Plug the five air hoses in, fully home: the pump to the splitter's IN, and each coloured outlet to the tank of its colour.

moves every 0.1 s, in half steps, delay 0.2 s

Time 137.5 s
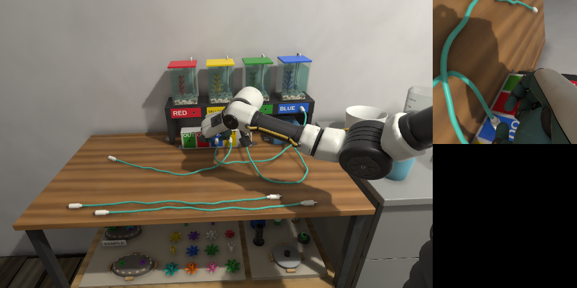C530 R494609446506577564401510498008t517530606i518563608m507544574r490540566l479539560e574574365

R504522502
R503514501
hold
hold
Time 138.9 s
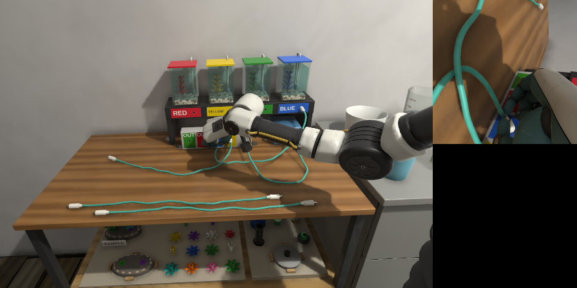C530 R494613447506577564400509498000t517536606i518557608m507544574r490540566l479539560e574574365

Rt500503500i500501499
Rt500500499i500497498
Rt501504497i501493497m500500498r500500498l500500498
Rt501507495i502489495m500500497r500500497
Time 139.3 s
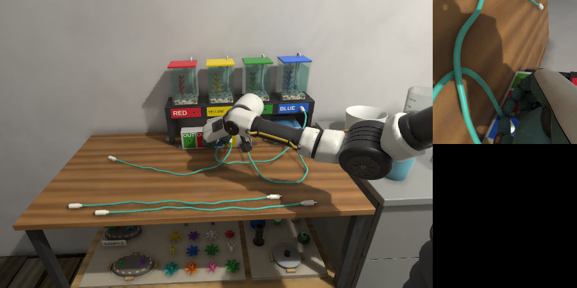C530 R495613447506577564400509498000t517537606i519556608m507544574r490540566l479539560e574574365

Rt501510495i502488494m500500497l501500497
Rm500500497r500500497
R502498499i502488493m500500497r500500497l501501498
R503498501t501511494m500500497l501500498
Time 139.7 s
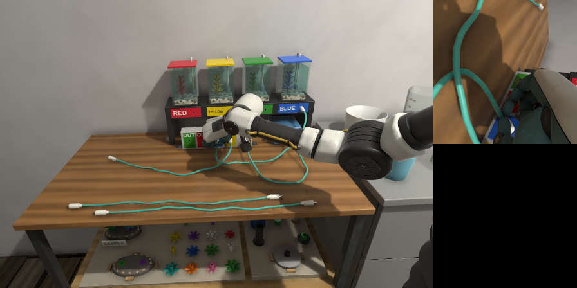C530 R494613447506577564400509498000t517536606i521554608m507544571r490540563l479539557e573574365

R502498503m500500497r500500497l500500498
R502496511
R502494513m500500497r500501497l500500498
R501494516
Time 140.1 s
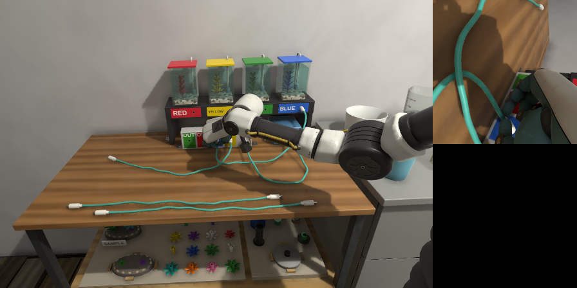C530 R494614447506577564400509498000t516536606i519554608m507544567r490540559l479540554e573574365

R502494518m500500497l500501498
R504494519
R505496518m500501498r499501499
R506496520
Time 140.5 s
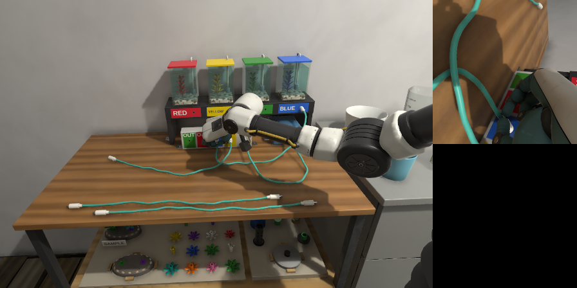C530 R494613448506577564400509498000t519535606i519554608m507544564r490541557l479540552e572573366

R508496519l500501499
R508494522r500501499
hold
R509492523
hold
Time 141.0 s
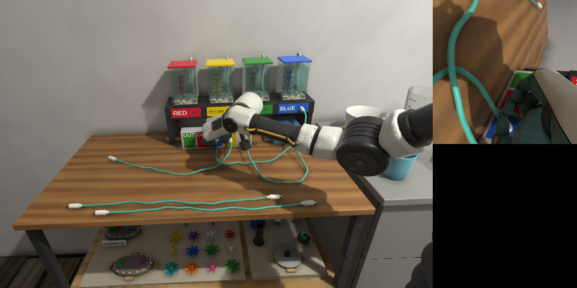C530 R494613449506577563400509498000t519535606i519554607m507545563r490542556l478541551e572572366

hold
hold
R505496511t498509496i501492497r500501500
R504496502t499503499i501497499r500501500
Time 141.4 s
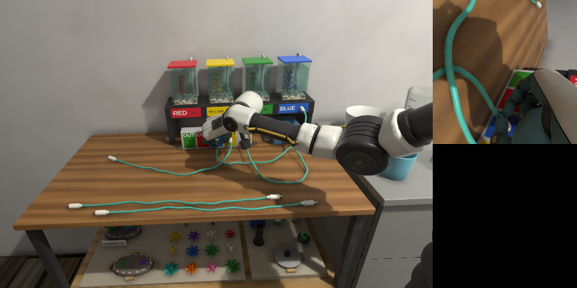C530 R494612449506577563400509498000t521535606i519553606m507545563r490542556l478542551e572572366

R502496496t499499500i500501500r500499500
R502498489t500496501i500503500r500499500
R504502481t499494501i499505500
R503506476t498494501i498510501m500499505r500499504l500500503
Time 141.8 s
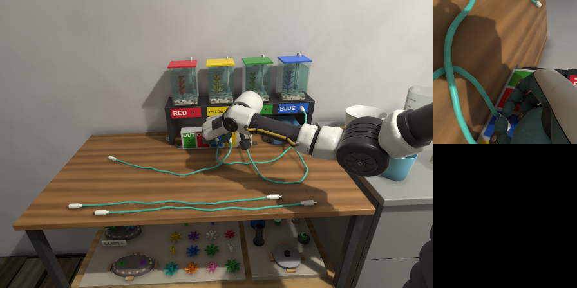C530 R494612449506577564400509498000t521535606i519554606m507545563r490542556l478542551e572573366

R502500482t497498499m500498507l500499503
R502498492i499505501m500498508r500499507l501498506
Rm499500506r500499505
Rt499500500m499501504r500500504l500500503
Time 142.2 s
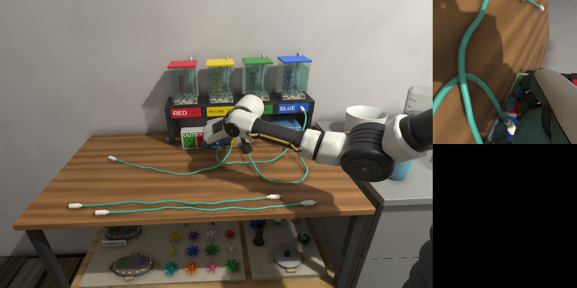C530 R495614446506577564400509498009t519530606i518563607m507543568r490541560l478541554e574575364

Rm500501503r500500502l500500502
Rr500500502
Rm500500501
Rl500500501
R501494497
hold
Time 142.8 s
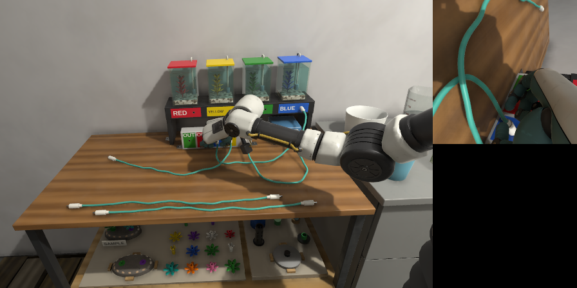C530 R494614446506577564400509498008t518530606i518564607m506543574r490540566l478540559e574575364

hold
R502496506
R505496514499500498500t500504500i501496500
R504496512
Rt500504500i501495500
R501496497i500495500
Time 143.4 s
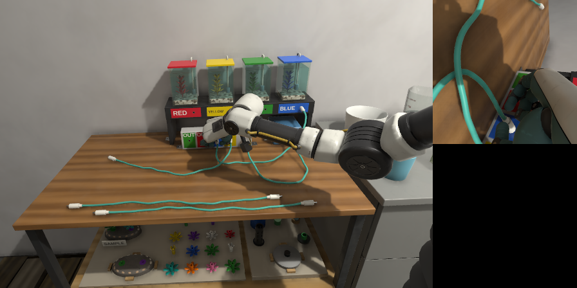C530 R495614448506577564401510498006t518532606i518562608m506543574r490540566l478540559e573574365

Rt500502500
Ri500495500
Rt500497500i501495500
Rt500498500i500499500
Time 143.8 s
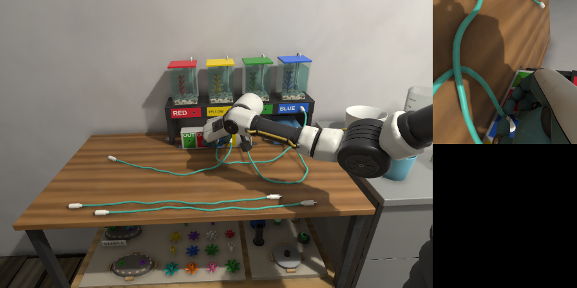C530 R495614448506577564401510498000t518535606i519556608m506543574r490540566l478540559e573574365

Rt500502499i500497498m500500499r500500499
Rt501508497i501494496m500500497r500500497l501500498
Rt501511495i502491494
Rt501510495i502489494m500500497r500500497l501501497
Rt501510495m500500497r500500497
